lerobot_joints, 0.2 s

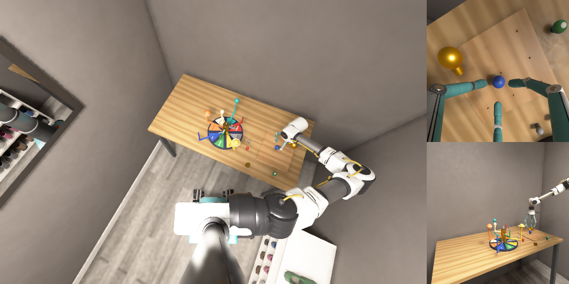R joints 53 69 -86 100 70 -63 -62, 467 -459 855, 0 0 -100, -12 99 0, 46, tips 0 -30 200, 25 15 199, -25 15 200. Torso joints 528. Base. Camera 30 -11 2026, 36 1 -93, 1 -100 -1
{"j1.pos": 53.3, "j2.pos": 69.4, "j3.pos": -85.8, "j4.pos": 99.9, "j5.pos": 70.5, "j6.pos": -63.1, "j7.pos": -62.3, "grip.pos": 26, "thumb_x.pos": 0.0, "thumb_y.pos": -29.6, "thumb_z.pos": 199.7, "index_x.pos": 25.2, "index_y.pos": 14.6, "index_z.pos": 199.3, "middle_x.pos": -25.4, "middle_y.pos": 14.6, "middle_z.pos": 199.8, "t1.pos": 527.5, "forward.pos": 0.0, "left.pos": 0.0, "turn_left.pos": 0.0}

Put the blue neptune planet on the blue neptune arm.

{"j1.pos": 51.0, "j2.pos": 66.9, "j3.pos": -86.5, "j4.pos": 96.1, "j5.pos": 69.2, "j6.pos": -60.1, "j7.pos": -62.6, "grip.pos": 26, "thumb_x.pos": 0.0, "thumb_y.pos": -29.5, "thumb_z.pos": 199.8, "index_x.pos": 25.3, "index_y.pos": 14.7, "index_z.pos": 199.2, "middle_x.pos": -25.4, "middle_y.pos": 14.5, "middle_z.pos": 199.8, "t1.pos": 527.5, "forward.pos": 0.1, "left.pos": -0.1, "turn_left.pos": 0.0}
